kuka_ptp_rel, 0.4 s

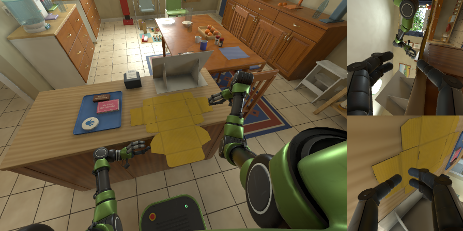R joints 29 31 91 6 -110 -109, 609 -399 902, 25 63 -73, -4 77 64, 12, tips 0 -15 145, 12 14 147, -12 14 147. L joints 11 0 86 69 -99 -98, 447 56 840, -1 -94 33, -1 -33 -94, 43, tips 0 31 145, 12 -30 147, -12 -30 147. Torso joints 526. Base. Head -14 52. Camera 106 -20 1525, 59 -15 -79, -25 -97 0

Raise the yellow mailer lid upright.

R: PTP_REL {A1 0.02, A2 0.70, A3 -3.05, A4 -0.09, A5 -0.07, A6 -0.09}
L: PTP_REL {A1 -0.05, A2 0.38, A3 -2.34, A4 -0.25, A5 0.79, A6 -1.83}
